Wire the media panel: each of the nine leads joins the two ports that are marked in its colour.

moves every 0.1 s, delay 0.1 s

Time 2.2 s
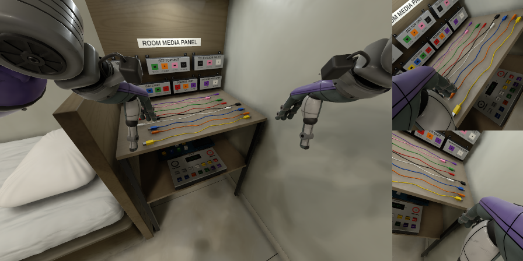C537 R559549315500600500507500600096t515488623i521606624m504606625r487607622e614534254 L467549313500600500493500400096t515512623i521394624m504394625r487393622e394524275 E504537

hold
R500498500 L500498500
R500494500e499497501 L500494500e502501502
R500488499e498493500 L500489499e503500503
R500483499e498488499 L500484499e503495503
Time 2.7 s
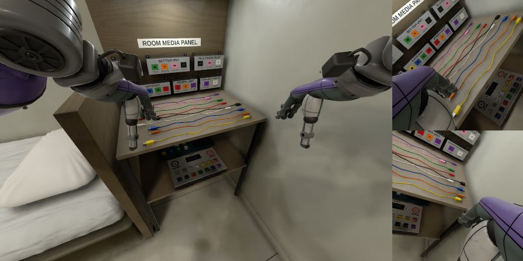C537 R559548315500600500507500600096t515488623i521606624m504606625r487607622e614535254 L467548314500600500493500400096t515512623i521394624m504394625r487393622e394525275 E504537

R500479500e498483499 L500479500e504490501
R500476500e497480500 L500475500e505487502
R500471500501500500500e497477501 L500471500501500500500e506484501
R500474500e497479500 L500474500e504484501
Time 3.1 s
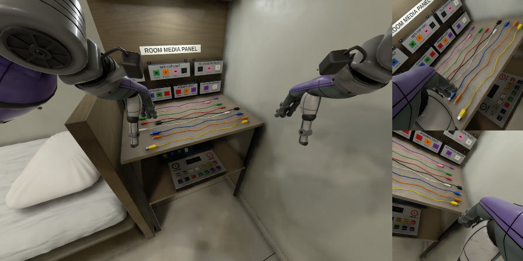C537 R559548317500600500507500600096t515488623i521606624m504606625r487607622e613537256 L467548316500600500493500400096t515512623i521394624m504394625r487393622e396530278 E504537

R500475500e497479500 L500475500e504483500
R500477500e498478499 L500477500e503482500
R500478500e498480500 L500479500e503483500
R500481500e498483500 L500482500e503486500
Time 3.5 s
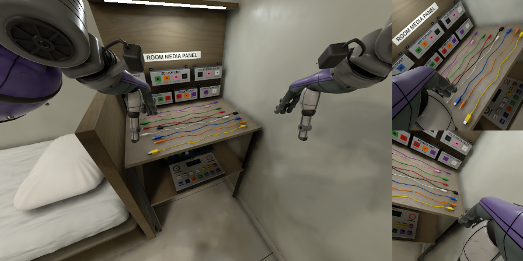C537 R559546319500600501507499600096t515488623i521606624m504606625r487607622e613537258 L467546317500600501493501400096t515512623i521394624m504394625r487393622e398532280 E504537

R500482500e498482499 L500481500e503485500
R500481500e499481498 L500481500e502484499
R500480500e499480498 L500480500e502483499
R500478500e498479499 L500478500e503483499
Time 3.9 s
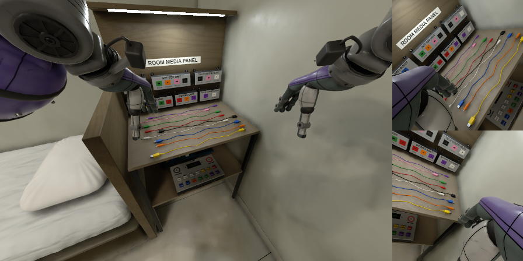C537 R559546321500600501507499600096t515488623i521606624m504606625r487607622e612536260 L467546319500600501493501400096t515512623i521394624m504394625r487393622e399532282 E504537

R500477500e498478498 L500477500e503481499
R500476500e499476498 L500476500e502480498
R500479500e499478498 L500478500e502481498
R500481500e499480497 L500481500e502484498
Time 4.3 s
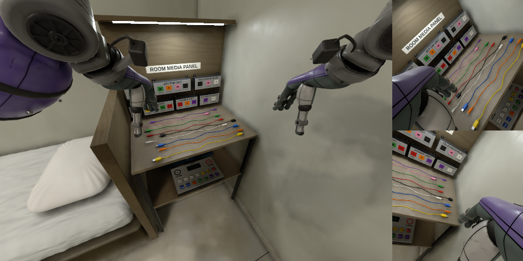C537 R560545323500600501507499600096t515488623i521606624m504606625r487607622e611537261 L467545321500600501493501400096t515512623i521394624m504394625r487393622e400534283 E504537

R500478500e498478497 L500479500e502482497
R500476500e498475496 L500476500e502479496
R500476500e498474495 L500476500e502478496
R500478500e499475495 L500477500e503480496
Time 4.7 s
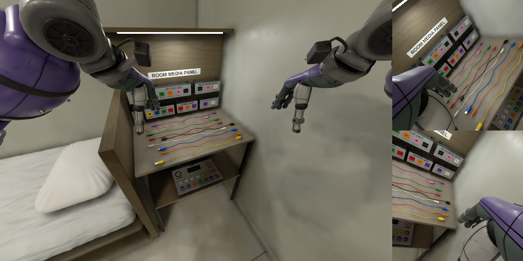C537 R560546326500600501507499600096t515488623i521606624m504606625r487607622e611538263 L468546324500600501493501400096t515512623i521394624m504394625r487393622e401537285 E504537

R500479500e498476494 L500480500e503482495
R500484500e499478493 L500484500e502484493
R500488500e499479492 L500487500e501486492
R500494501e499487494 L500493501e503493495
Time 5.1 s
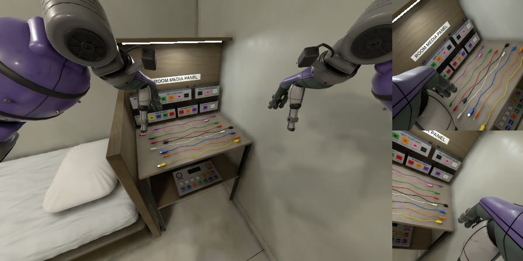C537 R560549331500600501507499600096t515488623i521606624m504606625r487607622e611538265 L468549329500600501493501400096t515512623i521394624m504394625r487393622e403539288 E504537

R500499501499500500500 L500500501499500500500e502502498
R500502501 Le503504501
hold
hold
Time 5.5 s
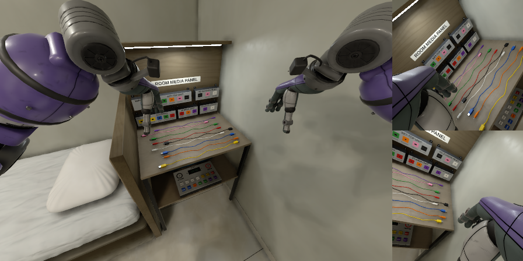C537 R560552333500600500507500600096t515488623i521606624m504606625r487607622e610538265 L468552331500600500493500400096t515512623i521394624m504394625r487393622e404542288 E504537

hold
hold
R499499500500500501500
R497501499499500502500
R493504498498499504500
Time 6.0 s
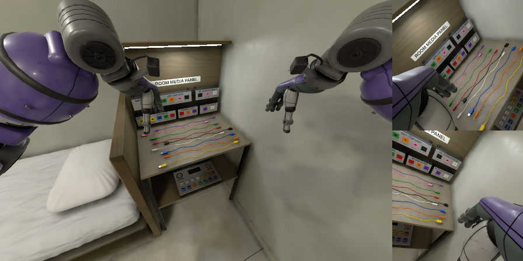C537 R560552333500600500507500600096t515488623i521606624m504606625r487607622e610538266 L468552331500600500493500400096t515512623i521394624m504394625r487393622e404542288 E504537

R488506497497499507500
R484508496496498511500
R480510494494498514500e498513501
R477512492493498516500e497517501
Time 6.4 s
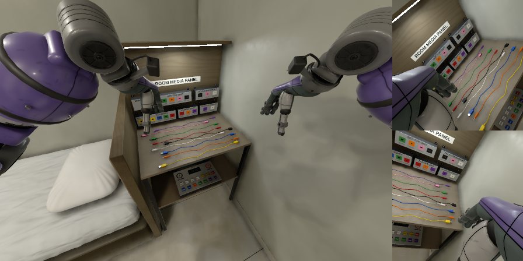C537 R554555331488599495504506600096t515488623i521606624m504606625r487607622e610542266 L468552331500600500493500400096t515512623i521394624m504394625r487393622e404542288 E504537

R473512490491498519500e497518500
R471511488490499522500e498519499 L500500500
R469509486487500525500e498521498
R468507484485500527500e497524497
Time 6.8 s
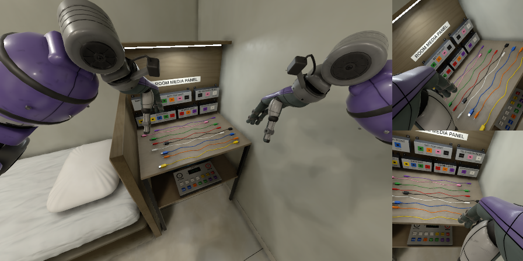C537 R544559327465592484499517599096t515488623i521606624m504606625r487607622e609547266 L468552331500600500493500400096t515512623i521394624m504394625r487393622e404542288 E504537

R468501483484501529500e496525495
R470498482482502531500e496528492
R473493482479503534500e496530490
R477488483476504536500e495532487
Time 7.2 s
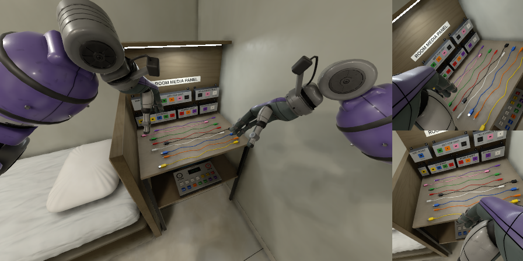C537 R530559320433566466490537592096t515488623i521606624m504606625r487607622e608557264 L468552331500600500493500400096t515512623i521394624m504394625r487393622e404542288 E504537

R483483485473505538500e494533485
R489478488470506539500e493533482
R496476491463506540500e491535479
R504473493456505543500e488537477
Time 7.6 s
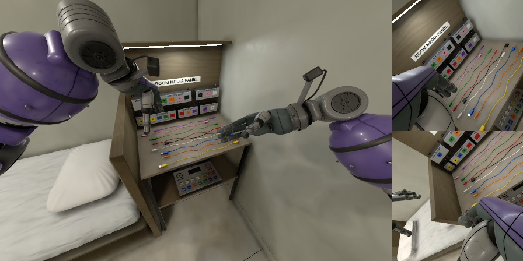C537 R521549313409498459466561572096t515488623i521606624m504606625r487607622e604574256 L468552331500600500493500400096t515512623i521394624m504394625r487393622e404542288 E504537

R512474496448502545500e485539473
R519479499442497545500e481540471
R526484501439490545500e478538469
R531493502437483547500e475537466
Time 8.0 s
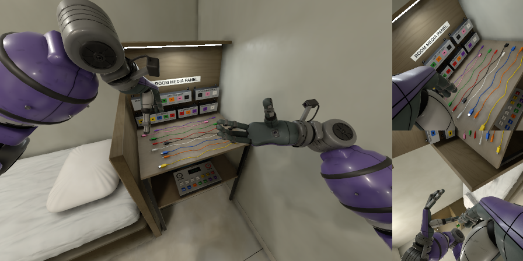C537 R528536313434425492425563522096t515488623i521606624m504606625r487607622e597590244 L468552331500600500493500400096t515512623i521394624m504394625r487393622e404542288 E504537

R534501502440477546500e473533465
R537509502445473546500e471530463
R542516501448470549500e469527460
R548525500452469553500e469523455
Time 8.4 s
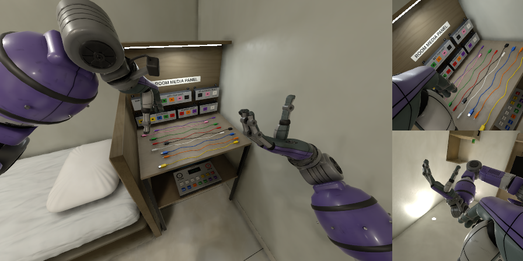C537 R544537316483416551407496463096t515488623i521606624m504606625r487607622e587602228 L468552331500600500493500400096t515512623i521394624m504394625r487393622e404542288 E504537

R559536499454469559500e467519449
R573550498456474563500e466513442
R583563494459486562500e469505440
R588576487460498556500e472497439
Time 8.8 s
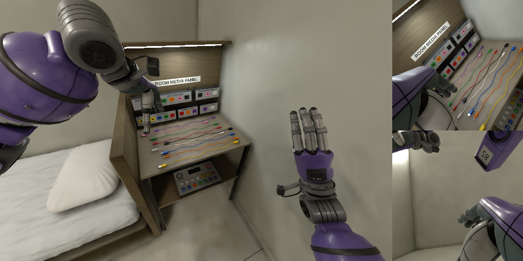C537 R568552318505456590456418462096t515488623i521606624m504606625r487607622e578607212 L468552331500600500493500400096t515512623i521394624m504394625r487393622e404542288 E504537

R583584477460506547500e477491443
R572583467461510536500e481487448
R558578458463510528500e484484454
R545568452465508522500e487482460
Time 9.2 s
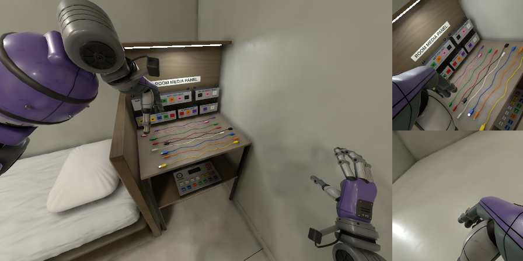C537 R602587309518520596522404516096t515488623i521606624m504606625r487607622e570603188 L468552331500600500493500400096t515512623i521394624m504394625r487393622e404542288 E504537

R534559446467505519500e488481464
R524551443469503517500e488480467
R514540442473501516500e488480471
R508532441475500515500e490479473
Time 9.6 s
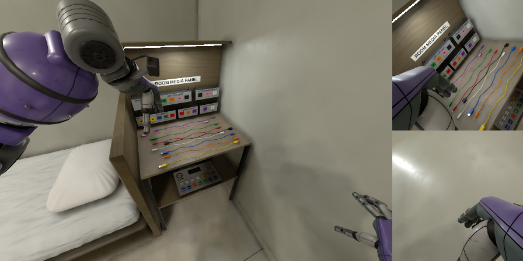C537 R617616284511569571551435556096t515488623i521606624m504606625r487607622e565592169 L468551331500600500493500400096t515512623i521394624m504394625r487393622e404542288 E504537

R502524443478498515500e492479476
R497516446480497514500e493478478
R494509449482495513500e494478480
R491505453485495512500e495479482
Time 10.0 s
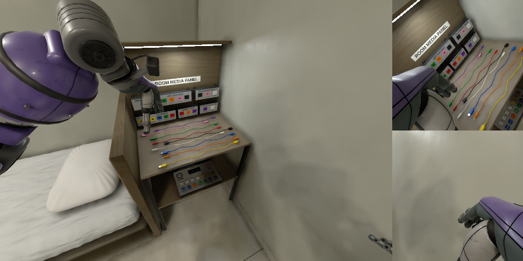C537 R617626260492588547560466573096t515488623i521606624m504606625r487607622e562583160 L468551331500600500493500400096t515512623i521394624m504394625r487393622e404542288 E504537

R490500457487495511500e497479484
R490496464489495510500e496481485
R490494468490495509500e497483488
R490494473492496507500e498485491
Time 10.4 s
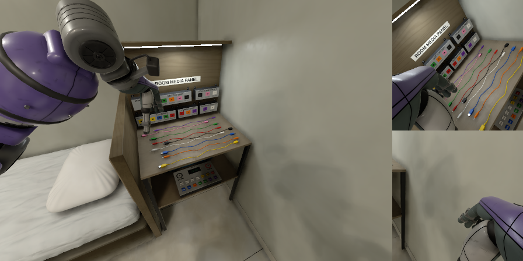C537 R613625244477592532558486580096t515488623i521606624m504606625r487607622e561577155 L468551331500600500493500400096t515512623i521394624m504394625r487393622e404542288 E504537

R491494477493496506500e498487492
R493494482495497505500e499488493
R495495486496497504500e500491495
R496496491497498503500e499494496
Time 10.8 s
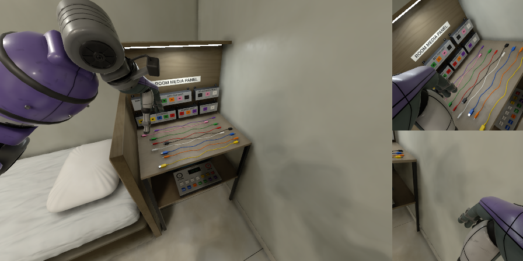C537 R609623234468592521554499584096t515488623i521606624m504606625r487607622e560572151 L468551331500600500493500400096t515512623i521394624m504394625r487393622e404542288 E504537

R498498496
hold
hold
R500500500
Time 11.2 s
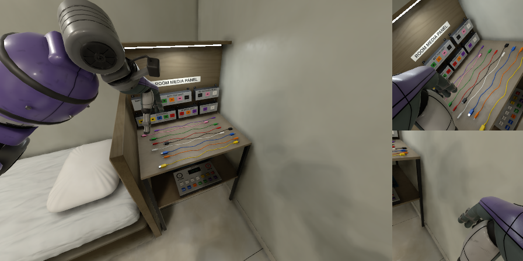C537 R607622231465592518553503585096t515488623i521606624m504606625r487607622e559570151 L468552331500600500493500400096t515512623i521394624m504394625r487393622e404542288 E504537

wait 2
Ri499500500m500487500r500495501
Ri496500500m500461491r500472499
Ri495500500m501443468r501440477
Ri495500500m502453454r502441452
Rm502476459r505465447
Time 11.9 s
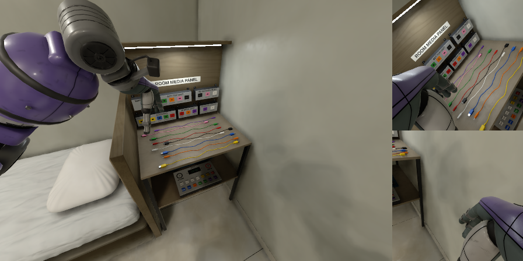C537 R607622231465592518553503585084t515488623i518606624m504567615r485575619e559570151 L468552331500600500493500400096t515512623i521394624m504394625r487393622e404542288 E504537

hold
Rr500499490
Rm500500498r500500497
hold
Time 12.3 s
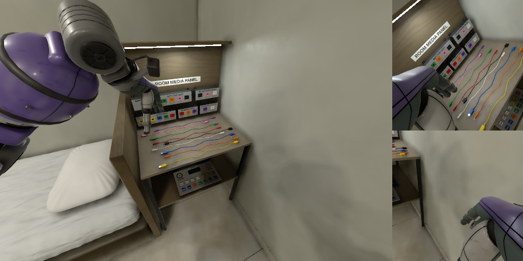C537 R607622231465592518553503585072t515488623i515605624m506543574r490540567e559570151 L468552331500600500493500400096t515512623i521394624m504394625r487393622e404542288 E504537

Rr500501498
hold
B503499504
B509498513
B518496525
B527494537
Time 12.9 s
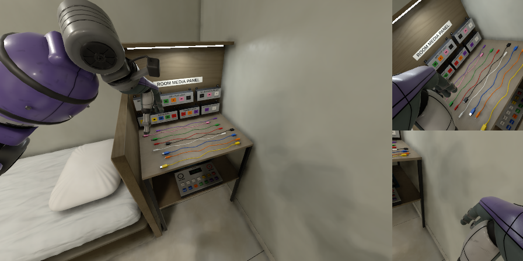C537 R608622231465592519553503585072t515488623i515605624m506543574r490540566e560570152 L468552331500600500493501400096t515512623i521394624m504394625r487393622e404542289 E504537

B535493547
B541492556
B547491564
B552490571
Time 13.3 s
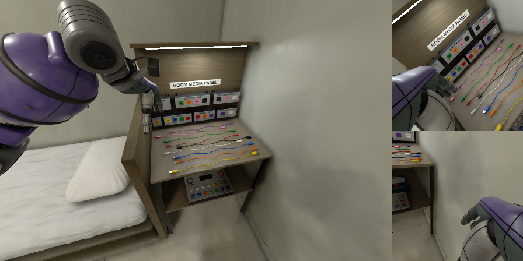C537 R607622231465592518553503585072t515488623i515605624m506543574r490540566e560570151 L468552331500600500493500400096t515512623i521394624m504394625r487393622e404542289 E504537

B556490576
B559490581
B561490584
B561490583
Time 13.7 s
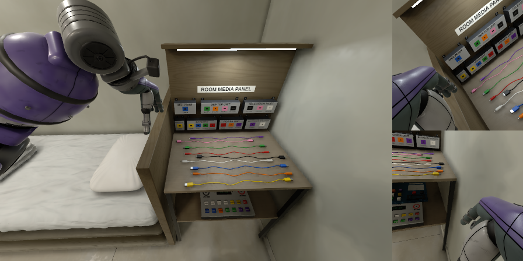C537 R607622231465592518553503585072t515488623i515605624m506543574r490540566e556570146 L468552331500600500493500400096t515512623i521394624m504394625r487393622e405542288 E504537

B560490582
B557490579
B555490576
B551490569
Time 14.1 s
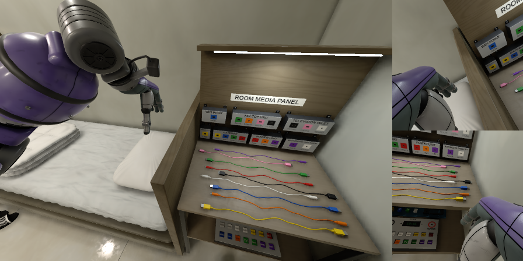C537 R607622231465592518553503585072t515488623i515605624m506543574r490540566e559570151 L468552331500600500493500400096t515512623i521394624m504394625r487393622e403542288 E504537

B545491562
B539492554
B532494545
B524495533
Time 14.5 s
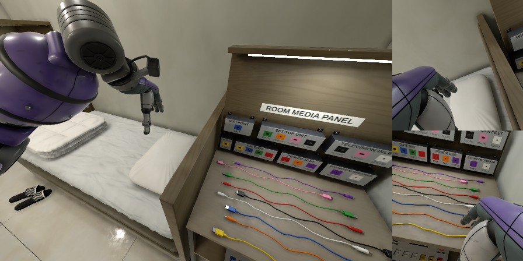C537 R607622231465592518553503585072t515488623i515605624m506543574r490540566e558570148 L468552331500600500493500400096t515512623i521394624m504394625r487393622e404542288 E504537

B516497522
B508498511
hold
hold
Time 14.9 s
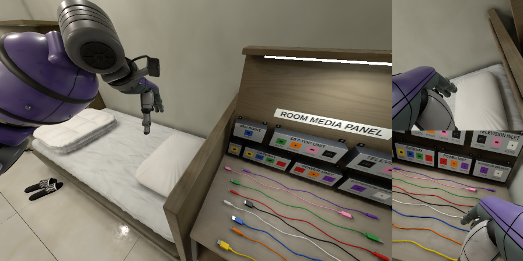C537 R607622231465592518553503585072t515488623i515605624m506543574r490540566e559570150 L468552331500600500493500400096t515512623i521394624m504394625r487393622e403542288 E504537

hold
hold
hold
hold
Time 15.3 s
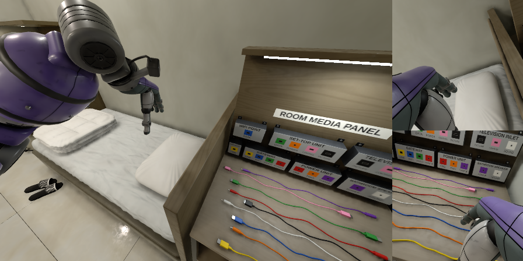C537 R607622231465592518553503585072t515488623i515605624m506543574r490540566e559570151 L468552331500600500493500400096t515512623i521394624m504394625r487393622e404542288 E504537

hold
hold
E488504
E462511
E429521
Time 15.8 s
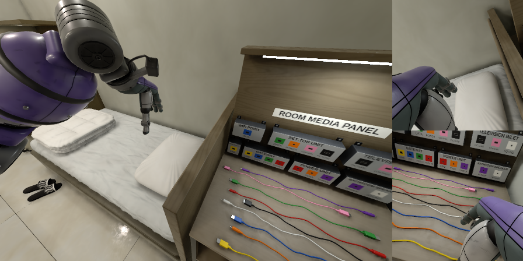C538 R607622236464592517549503587072t515488623i515605624m506543574r490540566e563570153 L464551330500600500497500400096t515512623i521394624m504394625r487393622e401542284 E501537

E404528
E397531
E412526
E442517
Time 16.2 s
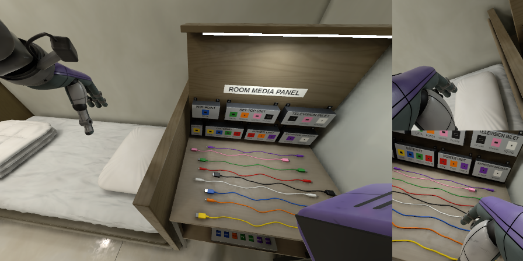C544 R596619277461592502513503599072t515488623i515605624m506543574r490540566e586567184 L427549310500600500536500407096t515512623i521394624m504394625r487393622e386539244 E479544

hold
hold
hold
hold
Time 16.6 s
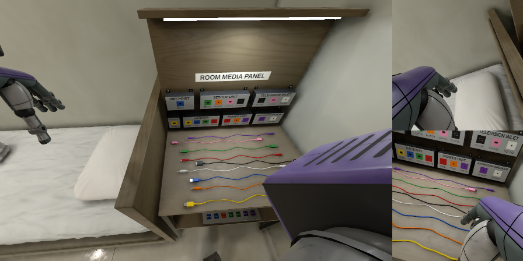C546 R590619287461592498502503600072t515488623i515605624m506543574r490540566e590566193 L419548302500600500545500411096t515512623i521394624m504394625r487393622e385538233 E473546

hold
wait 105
R501501509500500497500t500504501i500491502
R501502521500499494500t500509502i500485502
R500503535500499490500t500511501i500484497
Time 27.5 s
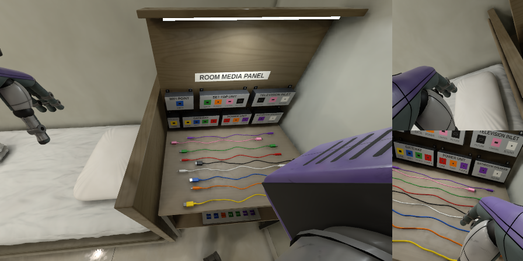C546 R590619291464593498502503600064t515492624i515597625m506543574r490540566e592567196 L419548302500600500545500411096t515512623i521394624m504394625r487393622e385538233 E473546

R499505544500499487500t500512500i500488493
R497507547501499484500t500510496i500490485
R496508546501498482500t500510491i501489486
R494509543501498480500t500512483i501490490
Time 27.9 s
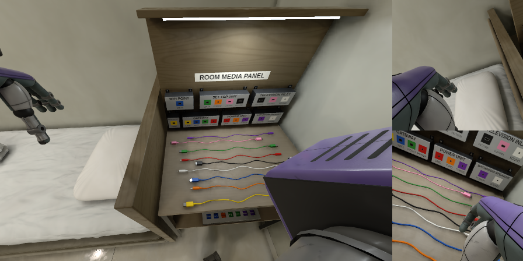C546 R590622309484599497500503600040t516507621i515579612m506543574r490540566e600573211 L419548302500600500545500411096t515512623i521394624m504394625r487393622e385538233 E473546

R493509540501498480500t501510486i502490496
R492510536502498481500t501511490i501494499
R491510534502498481500t501510497i501495500
R491510532502499481500t500504499i501496499
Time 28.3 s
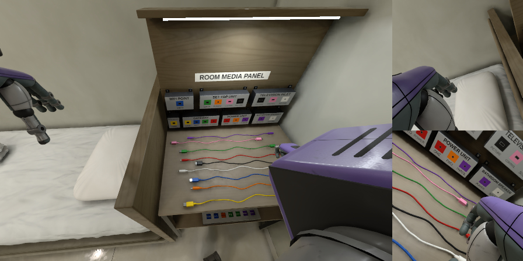C546 R588626324511599499498501600022t517520607i517570608m506543574r490540566e602581228 L419548302500600500545500411096t515512623i521394624m504394625r487393622e385538233 E473546

R492509533502499480500t500511497i502486494m500500498r500500498
R493509534502499481500t500501500i500499500m500500501r500500501
R493509535503499481500t500501500m500500501r500500501
R492510538503499481500t501499501
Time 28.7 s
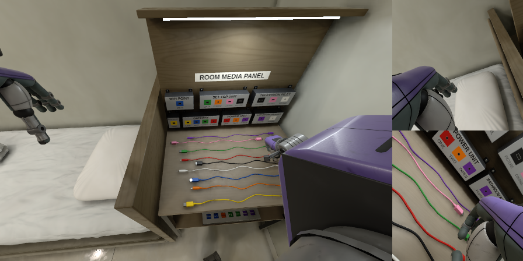C546 R586630338538593502497499600014t517525606i518565607m506543574r490540566e599587244 L419548302500600500545500411096t515512623i521394624m504394625r487393622e385538233 E473546

R492510542503499481500
R493511546503499482500
R494512546503499484500
R495513542503499486500
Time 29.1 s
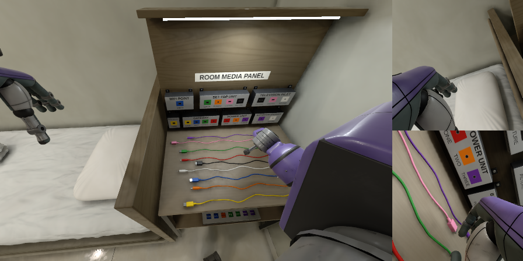C546 R584634357560580506495496600015t517526606i517568608m506543575r490540566e590592263 L419548302500600500545500411096t515512623i521394624m504394625r487393622e385538233 E473546

R496514533502499490500
R498515522501499494500
R499514512
R500509505
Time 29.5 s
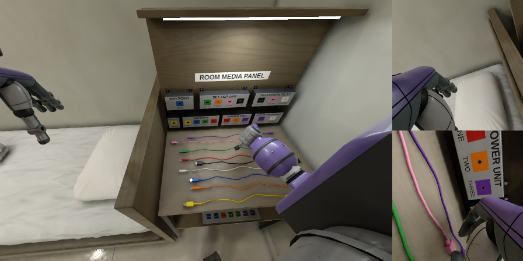C546 R583639367568573507494496600015t517526606i517568608m506543575r490540566e584594271 L419548302500600500545500411096t515512623i521394624m504394625r487393622e385538233 E473546

R500504501
hold
hold
hold
hold
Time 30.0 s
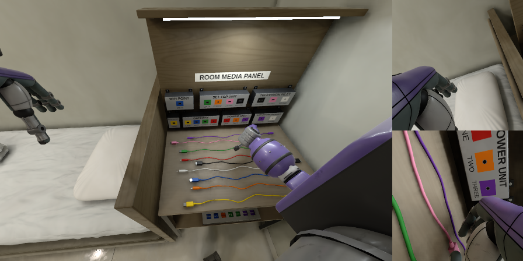C546 R583640367568573508494495600015t517526606i517568608m506543575r490540566e583595272 L419548302500600500545500411096t515512623i521394624m504394625r487393622e385538233 E473546

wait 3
R508500503500501499500
R515501507501502499500
R516505506
R511510503
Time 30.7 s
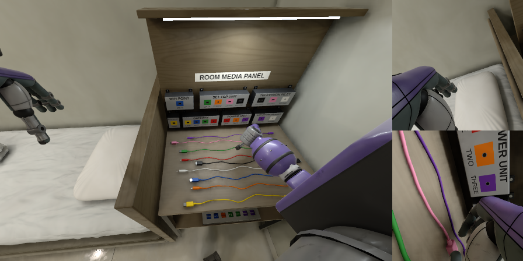C546 R587641369568573507496495600015t517526606i517568608m506543575r490540566e583594272 L419548302500600500545500411096t515512623i521394624m504394625r487393622e385538233 E473546

R505511500
R501509500
hold
hold
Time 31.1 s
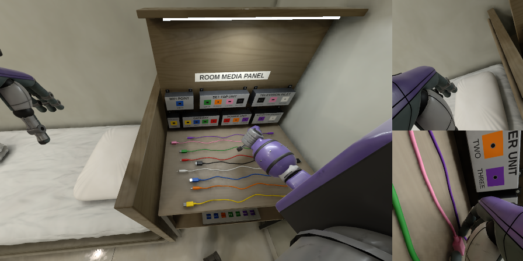C546 R589644369568573507496494600015t517526606i517568608m506543575r490540566e582595273 L419548302500600500545500411096t515512623i521394624m504394625r487393622e385538233 E473546

hold
Rt500505500i500495500
hold
Rt501504500i501495500
Rt501502500i501495500
Ri501495500
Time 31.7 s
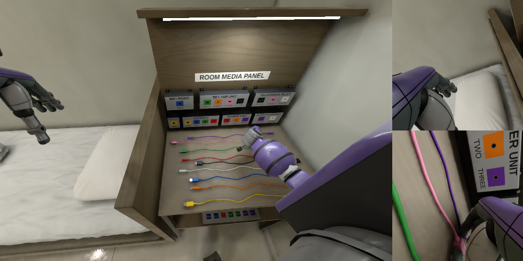C546 R589644369568573507496494600008t517530606i518563608m506543575r490540566e582595272 L419548302500600500545500411096t515512623i521394624m504394625r487393622e385538233 E473546

Rt500502500i500495500
Ri499500500
Rt501504498i501495497m500500499r500500499
Rt502509496i502490494m500500497r500500497
